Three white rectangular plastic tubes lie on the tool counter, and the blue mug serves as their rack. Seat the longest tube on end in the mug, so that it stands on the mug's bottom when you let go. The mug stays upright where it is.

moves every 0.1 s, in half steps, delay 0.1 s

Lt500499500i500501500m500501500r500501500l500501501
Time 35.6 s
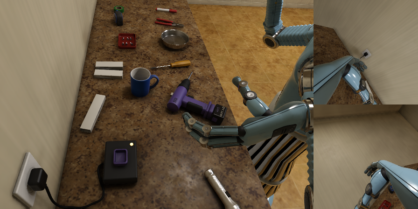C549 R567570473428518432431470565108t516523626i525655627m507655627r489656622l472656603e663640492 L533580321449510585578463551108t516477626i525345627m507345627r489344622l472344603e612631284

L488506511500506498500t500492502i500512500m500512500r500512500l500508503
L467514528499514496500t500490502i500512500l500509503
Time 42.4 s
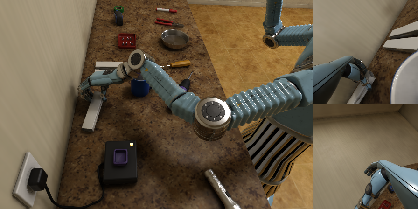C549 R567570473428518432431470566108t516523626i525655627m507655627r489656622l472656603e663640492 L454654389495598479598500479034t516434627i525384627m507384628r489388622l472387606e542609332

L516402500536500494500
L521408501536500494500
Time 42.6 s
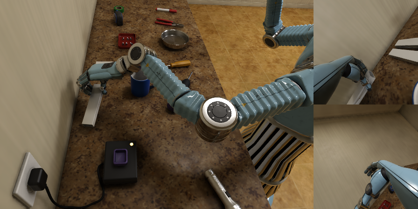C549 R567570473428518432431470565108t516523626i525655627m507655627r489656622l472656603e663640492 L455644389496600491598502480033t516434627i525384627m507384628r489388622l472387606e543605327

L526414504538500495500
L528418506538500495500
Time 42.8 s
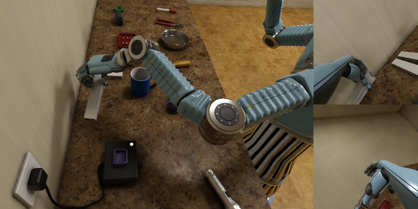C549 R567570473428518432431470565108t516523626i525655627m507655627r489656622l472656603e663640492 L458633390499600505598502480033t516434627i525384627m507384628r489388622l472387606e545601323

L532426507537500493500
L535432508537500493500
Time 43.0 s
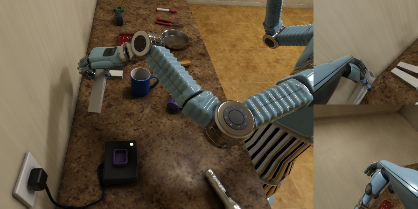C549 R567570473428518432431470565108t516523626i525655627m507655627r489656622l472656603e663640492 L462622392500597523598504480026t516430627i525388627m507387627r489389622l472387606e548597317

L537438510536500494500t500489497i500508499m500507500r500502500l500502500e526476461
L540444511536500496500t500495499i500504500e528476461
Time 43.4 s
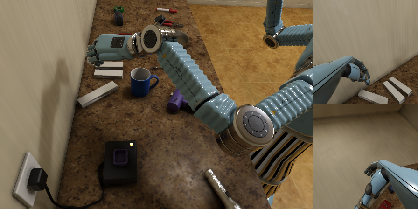C549 R567570473428518432431470565108t516523626i525655627m507655627r489656622l472656603e664639492 L469610395503589546598506482000t517415624i524401625m506395626r489391622l472389606e552593310

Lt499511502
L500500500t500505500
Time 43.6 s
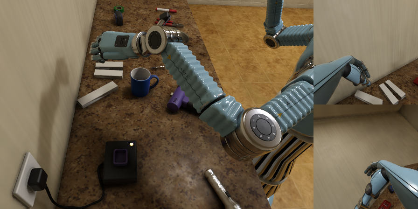C549 R567570473428518432431470565108t516523626i525655627m507655627r489656622l472656603e664639492 L471608396504586551598506482014t517425627i525394627m506394627r489391622l472389606e553592309

Lt500506501i500495501m500498500
Lt499518503i501481503m500488502r500510496l501504500
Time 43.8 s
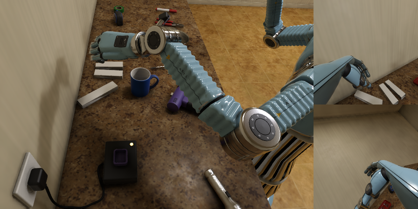C549 R567570473428518432431470566108t516523626i525655627m507655627r489656622l472656603e664639492 L471608396505586551598505482019t516428627i525393627m506393627r489392623l472389606e553592309

L500500500t499533503i501467503m500474503r500526484l503522495
Lt500540499i500465499m500471502r501540463l506540479
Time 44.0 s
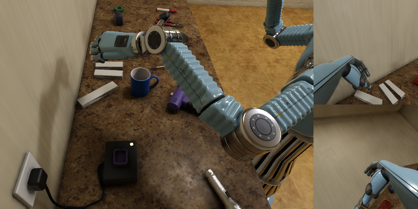C549 R567570473428518433431470566108t516523626i525655627m507655627r489656622l472656603e664639492 L471608396505586551598505482040t516440629i525380630m507385629r489398620l473392606e553592309

Lt501530497i500476497m500467498r500532458l505542464
Lt501518497i500485497m500476497r501516474l504526467
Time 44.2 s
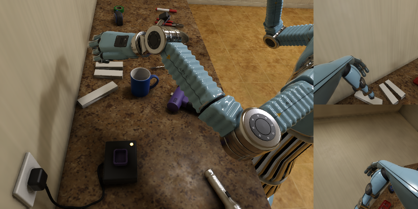C549 R567570473428518433431470566108t516523626i525655627m507655627r489656622l472656603e664639492 L471608396505586551598505482079t515460630i526360631m507368631r488420604l476414599e553592309

Lt500508498m500486497r501504487l502509482
Lr501501494
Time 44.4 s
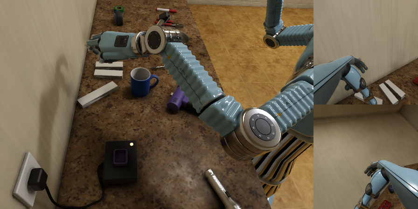C549 R567570473428518432431470566108t516523626i525655627m507655627r489656622l472656603e664639492 L471608396505586551598505482108t516475628i526347628m507347628r489436577l478438569e553592309

Lr501500496l501500497
L500502502498502502500t500491501i500509500m500509500r500500497l502501496
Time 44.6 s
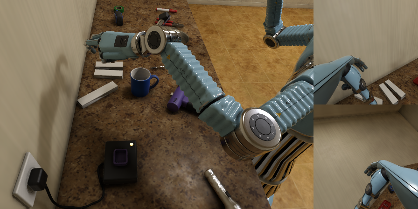C549 R567570473428518432431470566108t516523626i525655627m507655627r489656622l472656603e664639492 L471608396505586551598505482108t516478627i526345628m507345627r490436574l478439567e553592309

L497508507491506504500t500478501i500511500m500512500
L496516511485510507500i500511500m500512500
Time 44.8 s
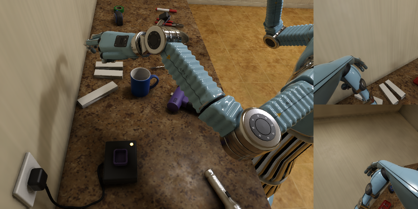C549 R567570473428518432431470566108t516523626i525655627m507655627r489656622l472656603e664639492 L471608396504587550598506481106t516473628i526351628m507350627r490437572l479439564e553593310

L495524515480516511500t500491500i500511500m500512500
L496532517476518512500t500497500i500511500m500512500
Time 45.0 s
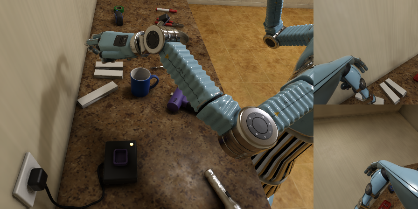C549 R567570473428518433431470566108t516523626i525655627m507655627r489656622l472656603e664639492 L470611397504590544597508476084t516458628i526358628m507358627r490437571l479439563e551594311

L494534518474518512500i500511500m500512500
L493538516474520514500i500510500m500505500
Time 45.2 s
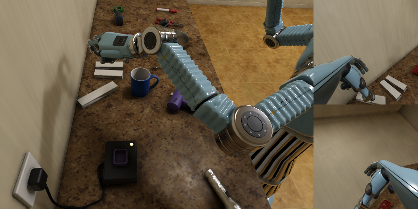C549 R567570473428518433431470566108t516523626i525655627m507655627r489656622l472656603e664639492 L470615399502594534594509468077t516460630i526366628m507366627r490437571l479439563e550595314

L495540515476520514500t500496499i500504500m500505500
L496544517476518512500t500494500i500503500
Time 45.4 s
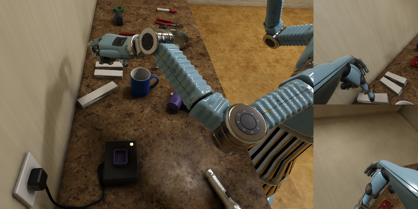C549 R567570473428518433431470566108t516523626i525655627m507655627r489656622l472656603e664639492 L469618400500596527592510461071t516458628i526371628m507370627r490437571l479439563e549596315

L496544517474518512500t500500499i500501500m500501500
L495546515474518514500t500496500i500505500m500504500r500500498l501500497
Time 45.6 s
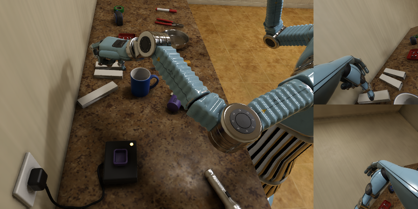C549 R567570473428518433431470566108t516523626i525655627m507655627r489656622l472656603e664639492 L468625402497599515587510452065t516454628i526373628m507373627r490437571l479439563e547599318

L497546515476518514500t500496500i500501500m500501500r500501500l501500499
L497546515476520514500t500495500r500500501
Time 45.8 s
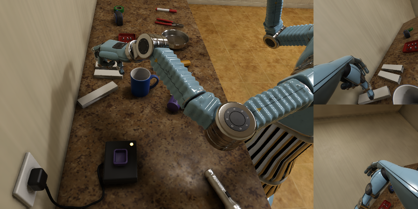C549 R567570473428518433431470566108t516523626i525655627m507655627r489656622l472656603e664639492 L467629402494599508584510447065t516455628i526374628m506373627r490437571l479439563e547600319

L495546515474520512500t500499500
L497546515476518512500t500495501i500503500m500504500r500500498l501500499
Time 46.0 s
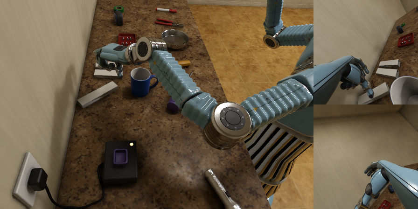C549 R567570473428518433431470566108t516523626i525655627m507655627r489656622l472656603e664639492 L466635404488599497578508438060t516451628i526374628m506374627r491437571l479440562e545603322

L497544515476518514500t500498500i500499500m501500500r500499500l501500500
L499542513476518514500t500497500i500501500m500501500r500500499l501500500
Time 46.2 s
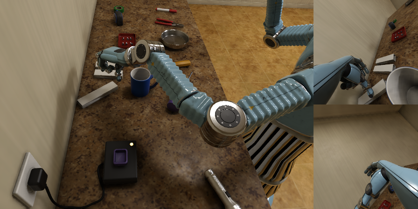C549 R567570473428518433431470566108t516523626i525655627m507655627r489656622l472656603e664639492 L466640405483598488573505432056t516448628i526376628m506376627r491437571l479439562e545604324

L498532511480514511500t500500499i500498500m500498500r500500501
L500522508487510507500
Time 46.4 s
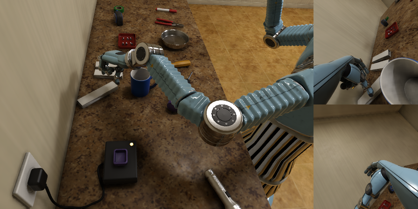C549 R567570473428518433431470566108t516523626i525655627m507655627r489656622l472656603e664639492 L465645406477595481568502427056t516448628i526375628m507375627r491437571l480439562e544606326

L499510504
L500502500m500499500
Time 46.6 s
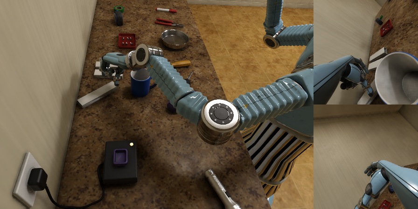C549 R567570473428518433431470566108t516523626i525655627m507655627r489656622l472656603e664639492 L465647407474594478565500424057t516447628i526374628m507374627r491437571l480440562e544606327

L502498500500500500500
L502498500
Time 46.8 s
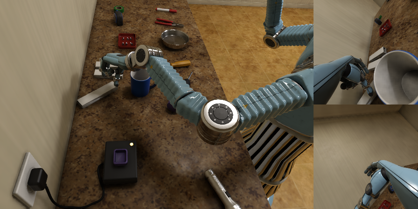C549 R567570473428518433431470566108t516523626i525655627m507655627r489656622l472656603e664639492 L465647407474594478565500424057t516447628i526374628m507374627r491437571l480440562e544606327

L498506498
L487520497
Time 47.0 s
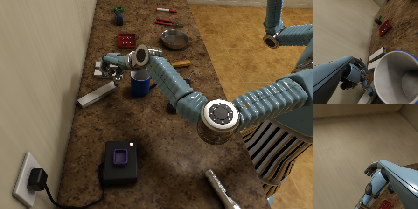C549 R567570473428518432431470566108t516523626i525655627m507655627r489656622l472656603e664639492 L465647407474594478565500424057t516447628i526374628m507374627r491437571l480440562e544607327

L483534496
L487546497
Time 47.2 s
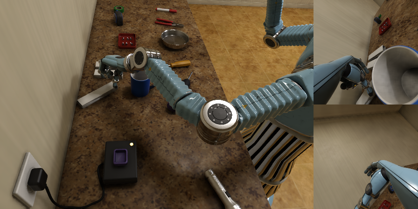C549 R567570473428518433431470566108t516523626i525655627m507655627r489656622l472656603e664639492 L462651407474594478565500424057t516447628i526374628m507374627r491437571l480440562e544608328

L494548499
L498536500
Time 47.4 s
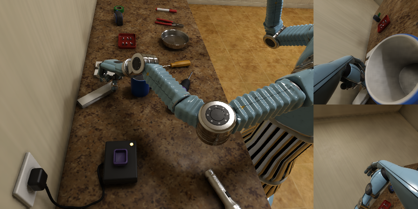C549 R567570473428518433431470566108t516523626i525655627m507655627r489656622l472656603e664639492 L462657406474594478565500424057t516447628i526374628m507374627r491437571l480440562e544611329

L500518500
L502508500
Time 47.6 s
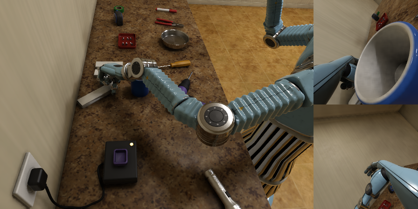C549 R567570473428518433431470566108t516523626i525655627m507655627r489656622l472656603e664639492 L461659407474594478565500424057t516447628i526374628m507374627r491437571l480440562e544612329

hold
hold
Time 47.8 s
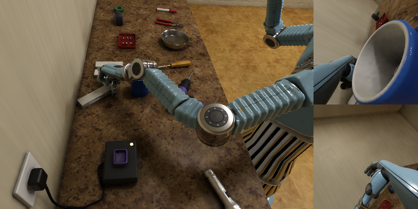C549 R567570473428518433431470566108t516523626i525655627m507655627r489656622l472656603e664639492 L462659407474594478565501424057t516447628i525374627m507374627r491437571l480440562e544612329

Lt500496500i500503500m500504500
Lt500488499i500512500m500512500
Lt500488499m500512500
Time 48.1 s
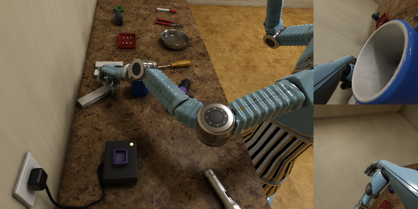C549 R567570473428518433431470566108t516523626i525655627m507655627r489656622l472656603e664639492 L462659407474594478565501424053t516445628i525375627m507376627r491437571l480440562e544613329

L502502498t500489499i500512500m500512500
Lt500496501i500501500m500501500
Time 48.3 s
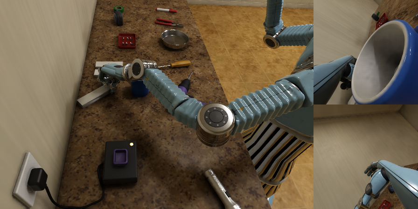C549 R567570473428518433431470566108t516523626i525655627m507655627r489656622l472656603e664639492 L462659407474594478565501424037t516437627i525383627m507384627r491437571l480440562e544613329

Lt500494500i500504500m500503499r500500498l500500498
R500500500 Lt501487498i499508499m500507498r500501496l501500496
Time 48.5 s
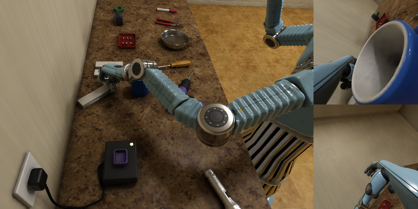C549 R567570473428518433431470566108t516523626i525655627m507655627r489656622l472656603e664639492 L462659407474594478565501424036t516437627i526383627m507385628r491437571l480440562e544612329

Lt501484497i499511499m500511497
Lr499500496l501500496
